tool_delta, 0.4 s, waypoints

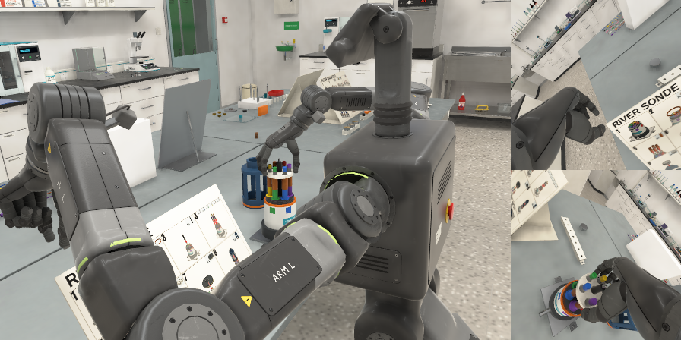R 58 416 1129, -1 100 0, -99 -1 -13, 74, tips 15 4 124, 21 92 125, 4 93 125, -13 86 121, -27 86 110. L -304 294 545, 0 100 0, 85 0 -52, 9, tips 15 -30 124, 15 -65 125, 6 -43 74, -10 -40 66, -22 -39 60. Base. Camera 626, -1 34 94, 100 3 0

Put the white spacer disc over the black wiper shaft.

R500500500500500500506t500497500i500503500m500504500r500503500l500504499 L500500500500500500500t500500500i500500500m500499500r500500500l500500500 B500500500
